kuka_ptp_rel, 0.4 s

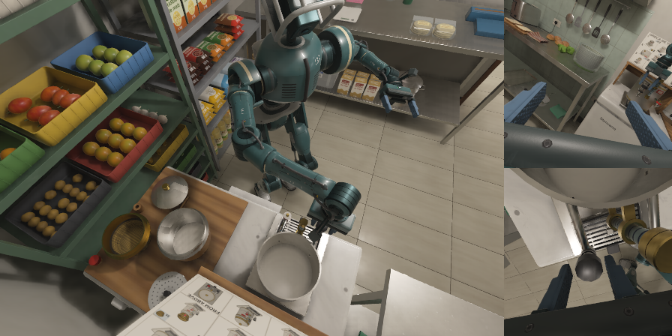R joints 98 26 -90 49 94 -98 -98, 611 -250 177, -2 0 -100, -85 -52 2, 45. L joints -42 54 37 139 -88 19 -12, 403 286 207, 86 -51 -7, -48 -84 25, 110. Torso joints 380. Base. Camera 716 -508 863, -49 21 -84, 48 88 -6

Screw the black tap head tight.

R: PTP_REL {A1 -0.01, A2 -0.02, A3 0.00, A4 -0.06, A5 0.03, A6 0.00, A7 0.19}
R: GRIP(22.4)
